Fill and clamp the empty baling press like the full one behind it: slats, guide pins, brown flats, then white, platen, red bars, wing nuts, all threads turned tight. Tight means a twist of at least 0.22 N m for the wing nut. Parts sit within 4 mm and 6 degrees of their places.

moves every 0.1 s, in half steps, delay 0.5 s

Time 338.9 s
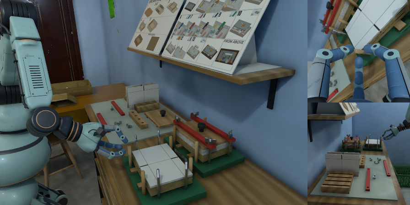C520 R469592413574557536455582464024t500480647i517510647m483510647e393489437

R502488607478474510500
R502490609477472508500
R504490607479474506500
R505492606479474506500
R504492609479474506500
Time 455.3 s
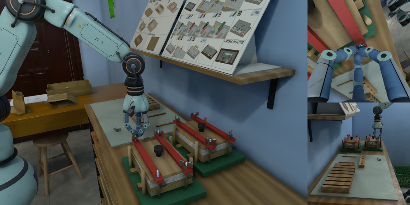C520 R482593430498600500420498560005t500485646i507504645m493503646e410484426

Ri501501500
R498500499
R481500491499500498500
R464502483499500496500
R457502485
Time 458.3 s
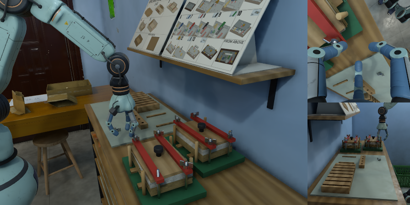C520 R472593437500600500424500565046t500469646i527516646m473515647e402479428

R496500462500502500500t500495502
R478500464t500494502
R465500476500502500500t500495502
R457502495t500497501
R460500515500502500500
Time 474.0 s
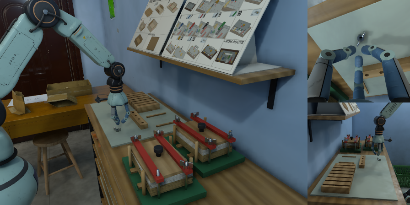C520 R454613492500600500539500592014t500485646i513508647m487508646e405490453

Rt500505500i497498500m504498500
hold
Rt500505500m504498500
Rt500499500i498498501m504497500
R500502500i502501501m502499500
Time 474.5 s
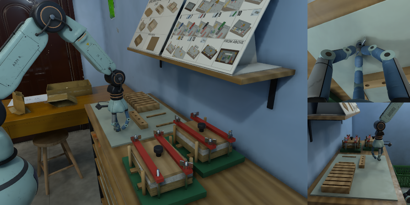C520 R454618492500600500539500592014t500485646i512507646m487508646e407492455

Rt500506497i496498498m505497496
Rt500512495i491495494m511493492
Rt500514493i486492491m515491490
Rm512491492
Rm510491493
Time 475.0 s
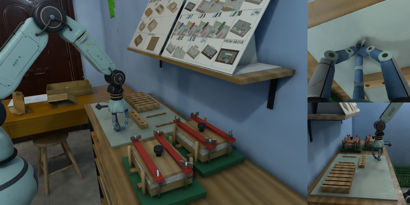C520 R454618492500600500539500592006t500487647i509505646m491506647e407492455

hold
Ri488491492
hold
R500496500
R501476498500498500500
R506456490500496500500
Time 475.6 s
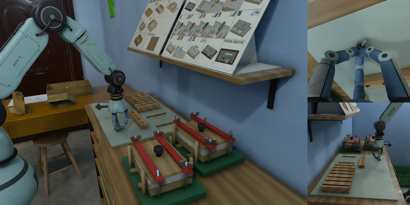C520 R454619492500600500539500592001t500490646i507505644m494505644e407493455

R517448462499486502500t500513493i489491492m509491494
R530448434499476502500
R537450420501470502500
R538452416501468502500
R539452413499468502500
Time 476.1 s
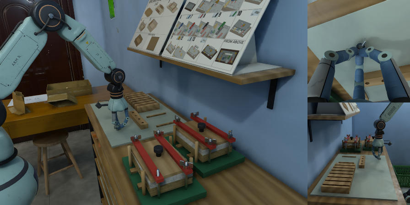C520 R455612490500600500536500593001t500490646i506505644m494505644e406490453

R539452415499468502500
R541452414499466502500
R541454413499466502500
R539458413498468501500
R539460413500468500500i489490492m508491494
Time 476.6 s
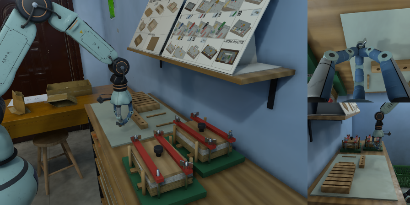C520 R463600470498600500511500599001t500490646i507505644m494505645e403483441

R542466408500466500500
R543470406500466500500
R541480406500466500500
R541488406500466500500
R543494404500466500500
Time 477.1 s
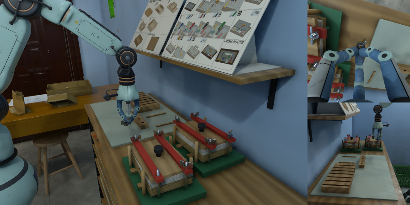C520 R475587443497600500477500597001t500490646i507504644m494505645e403480431

R543500404499466498500
R541506404499466498500
R540510402499466498500m507492495
R541512404501468498500
R539512407501468498500
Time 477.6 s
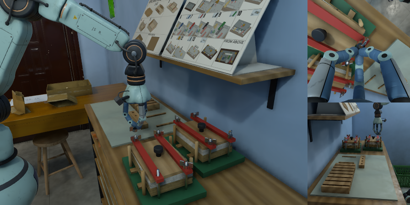C520 R485582419497600500450499587001t500490646i507504644m494505645e409483422

R533510423501474498500t501514492i489489491
R523508446499480498500
R511504472
R504500493499498498500
R500500500499500498500
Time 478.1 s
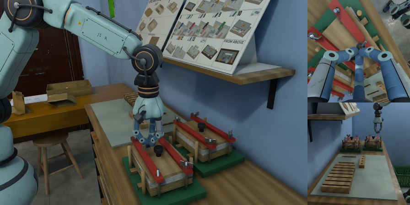C520 R496585393499600500426499567001t500490646i507504644m494505645e419490411

Rt501514492m506492495
R499500498
R503502489499500498500
R507504480499500496500
R508504475498500494500
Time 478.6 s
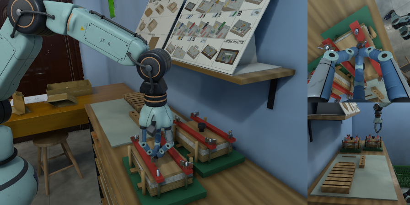C520 R500586385500600500420500560001t500490646i507504644m494505645e422492408

R507504480
R503506489498500499500t501515492m505492496
R501510496
R500510500
R500510500
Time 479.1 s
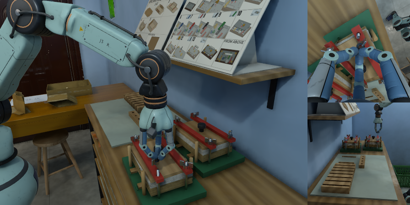C520 R501587381503600499420503560001t500490646i507504644m494505645e422492406

R500510500
R500510500
R500506500
hold
hold
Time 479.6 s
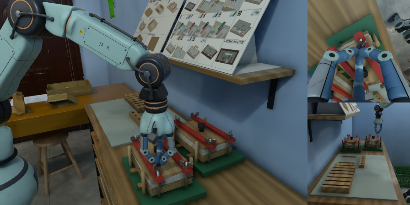C520 R501589380503600498420504560001t500490646i506504644m494505645e423493406

R498510501t501523484i480484482m515486488
R498520501t501522486i480485483m516487488
Rt500508496i493495495m506495496
R500504500t500498500i502501500m499501500
R500500500t500496500i504502500m497502500
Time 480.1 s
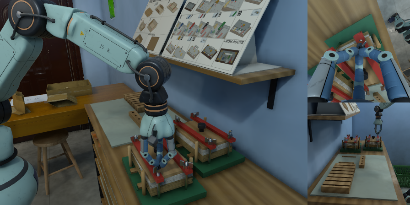C520 R501590380503600498420504560001t500490646i506504644m494505645e423494405

Rt500495500i505502500m495502500
Rt500483500i515508502m484508501
Rt500482500i518509502m482509501
Rt500487500i514507502m486507501
Rm492504501
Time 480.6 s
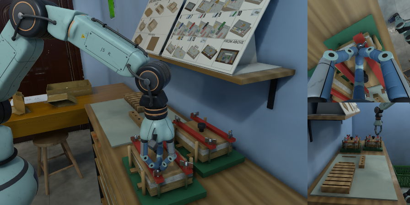C520 R501593380503600498420504560006t500487646i508506644m493506645e424494405

hold
R498500499
R483500492503500503500i501501500
R469500485504502507500
R463502485502510506500
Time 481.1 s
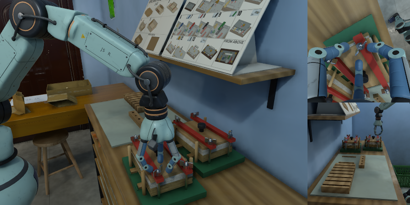C520 R501593380503600498420504560044t500469646i525514646m475515646e424494405

R462502496501518502500
R466500511500522500500
R472498526500524500500
R483500538500524500500t500503500
R497500544500524500500
